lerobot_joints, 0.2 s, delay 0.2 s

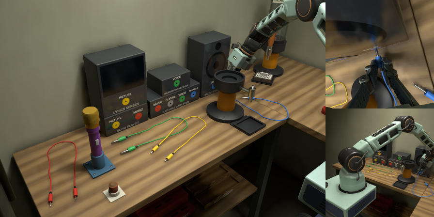R joints 24 58 -4 68 37 52 -45, 679 -180 54, 30 32 -90, 0 -94 -34, 13. Torso joints 324. Base. Camera -98 719 671, 68 -50 -53, -59 -81 -1
{"j1.pos": 23.6, "j2.pos": 57.6, "j3.pos": -3.7, "j4.pos": 68.2, "j5.pos": 36.7, "j6.pos": 51.8, "j7.pos": -45.1, "grip.pos": 10, "t1.pos": 323.6, "forward.pos": 0.0, "left.pos": 0.0, "turn_left.pos": 0.0}

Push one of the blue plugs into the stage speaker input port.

{"j1.pos": 22.9, "j2.pos": 60.7, "j3.pos": -4.0, "j4.pos": 62.2, "j5.pos": 36.4, "j6.pos": 53.5, "j7.pos": -42.5, "grip.pos": 0, "t1.pos": 323.6, "forward.pos": 0.0, "left.pos": 0.0, "turn_left.pos": 0.0}
